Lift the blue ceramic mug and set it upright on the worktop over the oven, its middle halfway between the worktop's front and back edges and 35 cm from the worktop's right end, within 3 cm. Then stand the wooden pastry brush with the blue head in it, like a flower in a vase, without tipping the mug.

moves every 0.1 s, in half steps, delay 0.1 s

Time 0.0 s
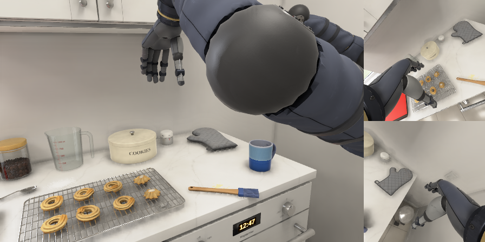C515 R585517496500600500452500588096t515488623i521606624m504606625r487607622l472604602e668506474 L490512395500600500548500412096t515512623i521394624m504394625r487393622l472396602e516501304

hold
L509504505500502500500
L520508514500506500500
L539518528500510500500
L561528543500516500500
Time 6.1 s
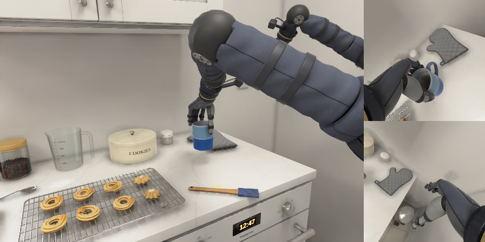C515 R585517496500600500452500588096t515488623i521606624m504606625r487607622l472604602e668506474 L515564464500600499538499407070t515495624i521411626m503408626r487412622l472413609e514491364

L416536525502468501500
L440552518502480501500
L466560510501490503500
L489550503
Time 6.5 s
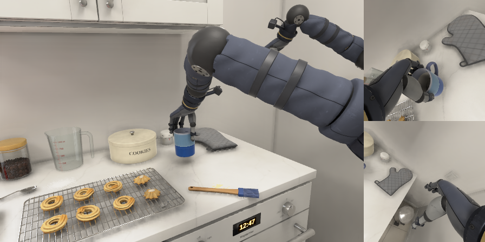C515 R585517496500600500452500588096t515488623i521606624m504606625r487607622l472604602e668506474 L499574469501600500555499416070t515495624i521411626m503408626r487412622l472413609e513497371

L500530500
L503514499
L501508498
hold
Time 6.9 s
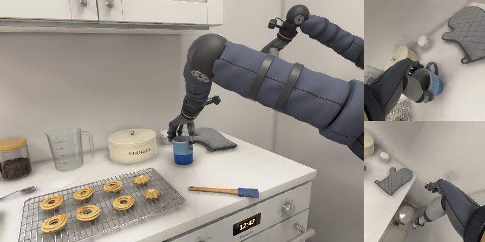C515 R585517496500600500452500588096t515488623i521606624m504606625r487607622l472604602e668506474 L498580469500600500556500417070t515495624i521411625m503408626r487412622l472413609e513500374

hold
Lt500477498i499511500m501507499r500504500
Lt500492500i500504500m500503500r500501500
Lt500501500i500499500m500499500r500499500l500499500
L500496500t500502500i500498500m500498500r500498500
L501486498t500503500i500497500m500497500r500497500l500498499
L501470498t500503500i500496500m500496500r500496500l500496499
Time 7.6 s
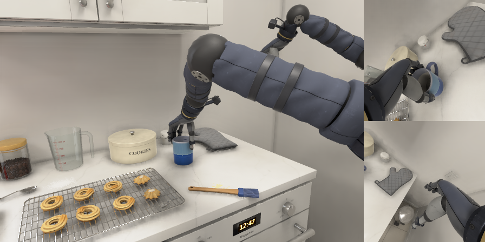C515 R585517496500600500452500588096t515488623i521606624m504606625r487607622l472604602e668506474 L498580469500600500556500417075t515497624i521409625m503406625r487410622l472412609e513501374

L501448498t500512499i500489500m500489500r500490500l500488495
L502434501t500514499i500490500m500489500r500486500l500488495
L502440501i500494499l500489495
L500460500i500496499r500493500
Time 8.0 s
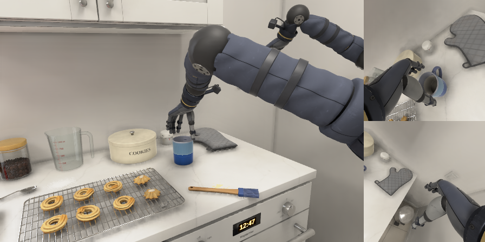C515 R585517496500600500452500588096t515488623i521606624m504606625r487607622l472604602e668506474 L498568469500600500556500417096t515511623i521397625m503395626r487397622l472399604e513497371

L500482500
L500494500m501500500
hold
hold
hold
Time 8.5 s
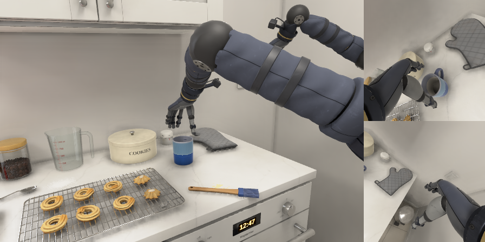C515 R585517496500600500452500588096t515488623i521606624m504606625r487607622l472604602e668506474 L498565469500600500556500417096t515512623i521396625m504394626r487393622l472397603e514495370

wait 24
Li499499499m500507500r501502500
Li497499499m500530495r500521500l500506503
Li495498499m501553475r501555484l503534505
Lm502550459r502561458l506559485
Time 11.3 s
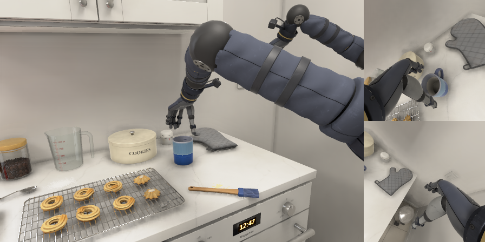C515 R585517496500600500452500588096t515488623i521606624m504606625r487607622l472604602e668506474 L498565469500600500556500417085t515512623i518398625m505428618r487421620l473410609e514495370

Lm500529458r502538450l506552459
Li498499499m501509475r501512463l501526456
Li499500500m501502490l502504472
Lm501501496r501500495
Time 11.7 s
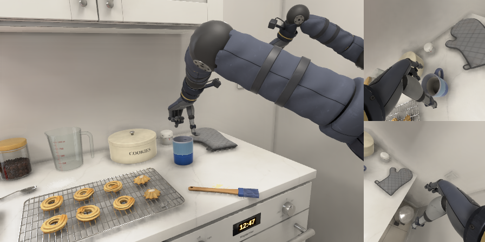C515 R585517496500600500452500588096t515488623i521606624m504606625r487607622l472604602e668506474 L498565469500600500556500417072t515513623i515395624m506456576r489460568l478462564e514495370

Lr501500498l501499496
Lt500495501i500502500m500500499
L505500491500504500500t500485502i500509502r500500499
L513498478499508502500t500484499i500513501
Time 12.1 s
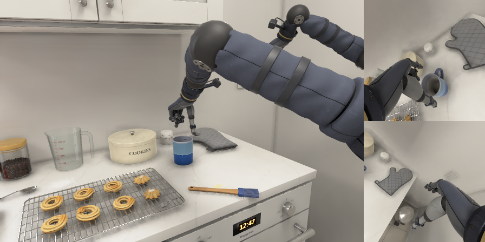C515 R585517496500600500452500588096t515488623i521606624m504606625r487607622l472604602e668506474 L499565468500600500555500416064t515506624i515398625m506457574r490460566l479461560e514495370

L526496453500516504500t500487495i500515495
L540496428499522506500t500490489i500512491
L549496413498528508500t501489484i501513483
L552496408498530508500t501489487i501511487
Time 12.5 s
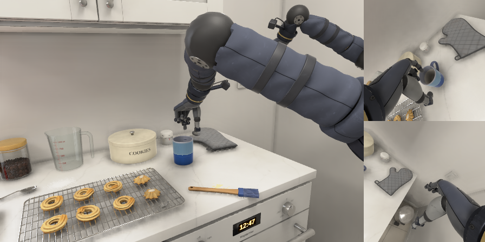C515 R585517496500600500452500588096t515488623i521606624m504606625r487607622l472604602e668506474 L505564457496600500544502410039t516490617i515416618m506457575r490460566l479461560e512493360

L553498406497530510500t499497497i499501499
L553500406497532510500t500495498i500503500m500500498r500500499l500500499
L554500404497532510500t500497498i500499499m500500499r500499500l500501500e486536401
L554502404498532508500t501492496i501506496m500500498r500500499l500500499
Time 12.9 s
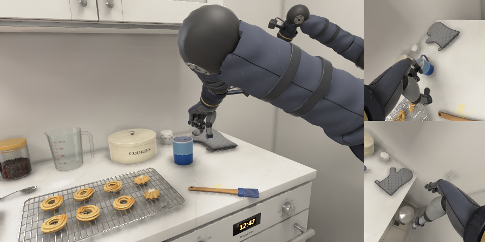C515 R585517496500600500452500588096t515488623i521606624m504606625r487607622l472604602e668506474 L517564434487599501519503402026t516481607i516424610m506456573r490460566l479461559e508497334

L553508403498530508500t501488496i502510496m500500497r500500497l501500497
L552516405495530509500t501485495i502515493m500500497
L546536418495532509500t500505501i500498500m500500502r500500502l500500501
L537562434495532509500r500500502l500500502
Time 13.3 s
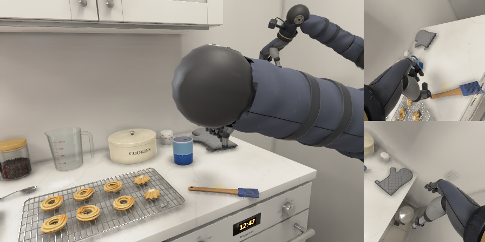C515 R585517496500600500452500588096t515488623i521606624m504606625r487607622l472604602e668506474 L527566417481598503499503400007t517468603i518436604m506456571r490460563l479461557e507508318

L524580456495528509500r500500502
L512582479498522508500r500500501l500500501
L506564494498514503500
L503538499
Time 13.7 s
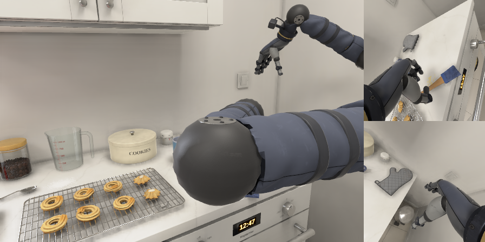C515 R585517496500600500452500588096t515488623i521606624m504606625r487607622l472604602e668506474 L531583409476597505479500402023t517480606i517427607m506456574r490460566l479461559e507527309

L500516500
hold
hold
hold
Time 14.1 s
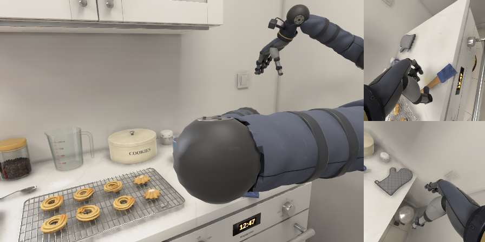C515 R585517496500600500452500588096t515488623i521606624m504606625r487607622l472604602e668506474 L531585409476597505479500402023t517480606i517427607m506456574r490460566l478461560e507527310

L499510502
L501526503
L501546503500498500500e493484519
L500560500
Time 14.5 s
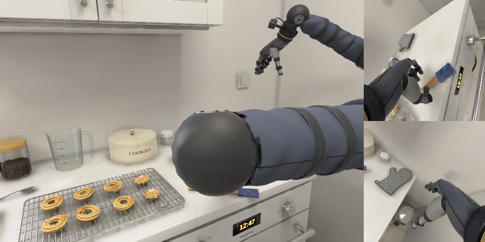C515 R585517496500600500452500588096t515488623i521606624m504606625r487607622l472604602e668506474 L531591409476597505479500402024t517480606i517426607m506456574r490460566l478461560e506524312

L500554500
L502538501t500497500i500504500
L502520501t500496500i500505500
L501510498t500496500i500505500
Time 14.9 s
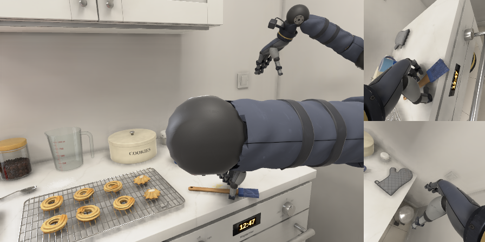C515 R585517496500600500452500588096t515488623i521606624m504606625r487607622l472604602e668506474 L531600409476597505479500402020t517478606i517430607m506456574r490460566l478461560e505522317

L501504498t500497500i500505500
Lt500498500i500505500
Lt500498500
R500500500 Lt500497501i500504501
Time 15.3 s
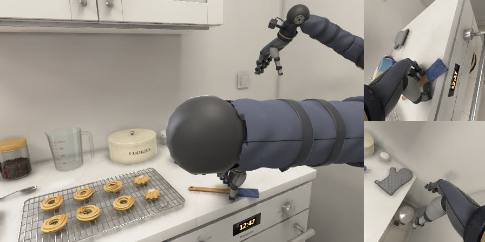C515 R585517496500600500452500588096t515488623i521606624m504606625r487607622l472604602e668506474 L532600409476597505480500402014t517474606i518435607m506456574r490460566l478461560e505522317

Lt500497501i500504501
Lt501496500i501504501
Lt500500499i500501500
Lt500498498i500503498m500500498r500499498l500500498
Lt500497498m500500497r500500497l501500497
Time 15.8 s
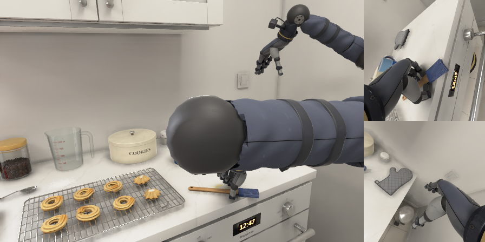C515 R585517496500600500452500588096t515488623i521606624m504606625r487607622l472604602e668506474 L532600409476597505480500402011t517473607i518437608m506456574r490460566l478461559e505522317

Lt501496499i501504499m500500497
Lm500500497r500500497l501499497
Lm500500497r500500497
Lm500500497r500500497l500500498
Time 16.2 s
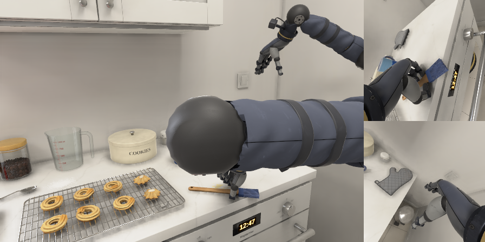C515 R585517496500600500452500588096t515488623i521606624m504606625r487607622l472604602e668506474 L531600409476597505480500402010t517471606i518437607m506456569r490460562l479460555e505522317

Lm500500497r500500497l500500498
hold
L500496500m500500497r499499498l500499498
L500486500
